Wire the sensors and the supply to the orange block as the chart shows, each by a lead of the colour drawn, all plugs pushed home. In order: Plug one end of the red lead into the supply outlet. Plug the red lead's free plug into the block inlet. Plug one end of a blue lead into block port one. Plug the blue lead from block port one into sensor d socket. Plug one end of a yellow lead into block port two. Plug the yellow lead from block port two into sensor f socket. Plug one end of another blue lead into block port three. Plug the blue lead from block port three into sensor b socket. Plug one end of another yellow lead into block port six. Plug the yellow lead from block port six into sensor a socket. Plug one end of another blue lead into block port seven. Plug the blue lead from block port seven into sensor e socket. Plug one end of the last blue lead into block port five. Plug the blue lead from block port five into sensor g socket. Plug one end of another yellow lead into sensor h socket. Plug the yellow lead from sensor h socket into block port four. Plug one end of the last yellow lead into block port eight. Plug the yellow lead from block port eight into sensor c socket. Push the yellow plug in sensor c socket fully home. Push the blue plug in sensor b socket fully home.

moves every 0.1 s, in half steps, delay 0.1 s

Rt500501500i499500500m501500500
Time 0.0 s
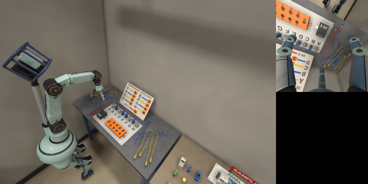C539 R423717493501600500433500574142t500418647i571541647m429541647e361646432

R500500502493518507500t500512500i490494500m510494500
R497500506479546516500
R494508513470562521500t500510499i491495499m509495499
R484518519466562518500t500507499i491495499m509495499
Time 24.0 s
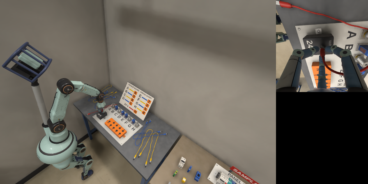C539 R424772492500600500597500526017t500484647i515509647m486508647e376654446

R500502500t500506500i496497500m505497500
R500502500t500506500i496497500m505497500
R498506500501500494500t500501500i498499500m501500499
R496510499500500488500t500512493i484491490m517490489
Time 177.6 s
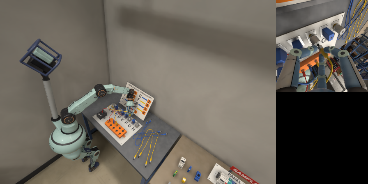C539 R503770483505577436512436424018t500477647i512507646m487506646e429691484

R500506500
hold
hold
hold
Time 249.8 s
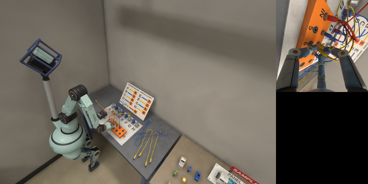C539 R462771445542562566549423541019t500475647i512506645m487505646e404656432

hold
R498506498501500496500
R495510495499500492500
R493512495500500490500
R492512497500500490500
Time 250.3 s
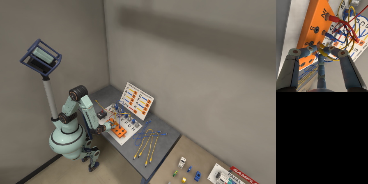C539 R461772444544561566546421542019t500475647i512506645m487505646e406657430

R496510497
R500510498
R502508500
R504506503
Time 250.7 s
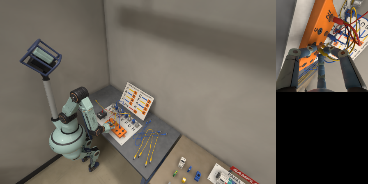C539 R460775444546559566543420541019t500475647i512506645m487505646e408658428

R506506503
R506506501
R502506500
hold
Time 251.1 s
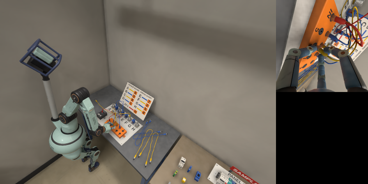C539 R461776444546559566543420542019t500475647i512507645m487505646e409659428

R498504500
hold
R500502500
hold
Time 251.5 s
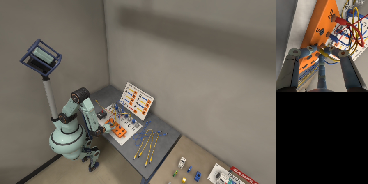C539 R461776444546559566543420541020t500475647i512508646m487506646e409659428

hold
R500504500
R498508498
R498510498
R498510500
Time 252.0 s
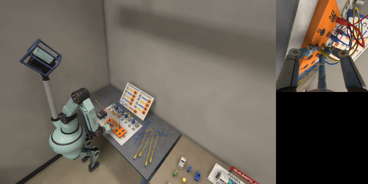C539 R461777444546559566543420541020t500475647i512508646m487508646e410660427

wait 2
Rt500498501
Rt500497501
Rt500496502
Rt500495502
Rt500494502
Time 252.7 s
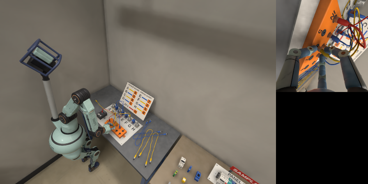C539 R461778444546559566543420541019t500477646i512508646m487508646e410660427

hold
Rt500499500i494498497m506497497
R500502502498500502500i498499499m502499499
R500498502493500505500i501501500m499501500
R499494504476500518500t500497500i502502500m497501500
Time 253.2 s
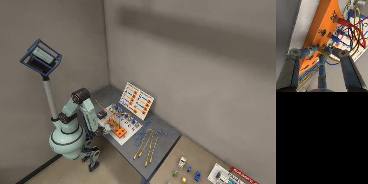C539 R461777444545561565544421543021t500476646i513508646m486509646e409659428

R501494504460498531500t500499500m498501500
R503492507450498538500t500502500
R505492507446500539500t500502500i501500500
R508492510444500536500i502500500m499501500
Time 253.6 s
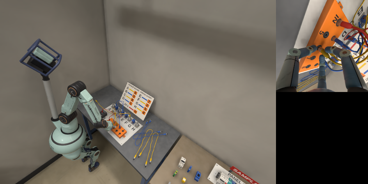C539 R460777444525589539560454566024t500476646i515510646m484509646e397652443

R512494512447500535500i503501500m498502500
R512496512451500534500i503502500m497502500
R511498508461500525500i503502500m497501500
R508500503475500516500i503501501m497501500
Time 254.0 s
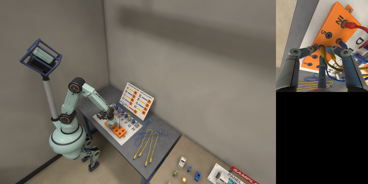C539 R462776446504600505565494575028t500477646i518511646m482511646e398653451

R502500502488502508500
R500502500
hold
hold
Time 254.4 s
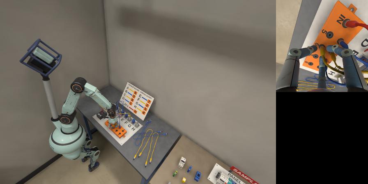C539 R463776446501600500566500575030t500476646i520511647m480512646e400653452

hold
hold
hold
R498500500
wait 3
R498500500t500505500i496498500m504497500
hold
Ri495498500
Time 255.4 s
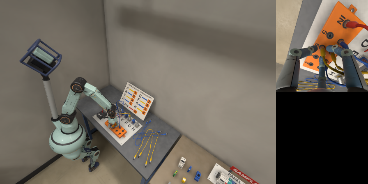C539 R462776446501600500566500575024t500480646i517510647m482510646e399653452

Rt500505500i495497500m504498500
R500502500i496497500m504498500
Rt500504500i495497500m504498500
R500502500t500505500i497498500m504498500
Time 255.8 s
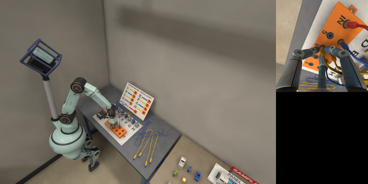C539 R462776446501600500566500575015t500485646i513508647m486508647e399653452

R500502498i500500499m504497500
R500506498t500505500m500500499
R500508500t500505498i491495496m508496496
R498510500t500517490i474486484m523487484
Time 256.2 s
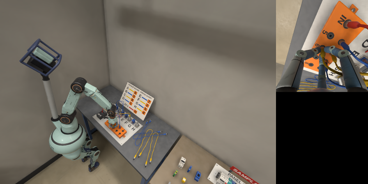C539 R462777446501600500566500575010t500489647i513507646m488507646e400654451

R496510497t500527480i463479468m534480470
R501512496t500529477i461478462m537479464
R504514499t500528478i462478463m536480465
R502514502i465478466
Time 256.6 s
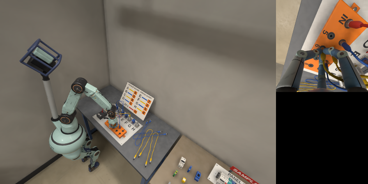C539 R463778446501600500566499575003t500493644i509506645m490505645e401654451

R499514504t500526480i465478465
R495516503
R494516501
R494518499
